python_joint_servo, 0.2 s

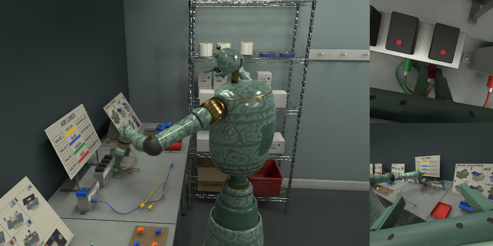R joints 18 66 29 115 -70 86 -59, 380 -312 457, 37 91 -16, 93 -37 1, 110. L joints 51 57 -53 89 79 -92 -94, 530 425 44, 27 16 -95, 51 -86 0, 13. Torso joints 360. Base. Camera -650 1444 834, 55 -77 -34, -81 -58 0
right.servo_j([0.318, 1.148, 0.513, 2.001, -1.228, 1.504, -1.037])
right.gripper.move(0.110)
left.servo_j([0.886, 0.989, -0.925, 1.556, 1.376, -1.603, -1.646])
left.gripper.move(0.013)
torso.move(0.360)
base.move(0.000, 0.000, 0.000)

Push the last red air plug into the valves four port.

right.servo_j([0.329, 1.155, 0.493, 1.998, -1.224, 1.493, -1.037])
left.servo_j([0.906, 0.961, -0.918, 1.482, 1.357, -1.580, -1.700])
left.gripper.move(0.000)
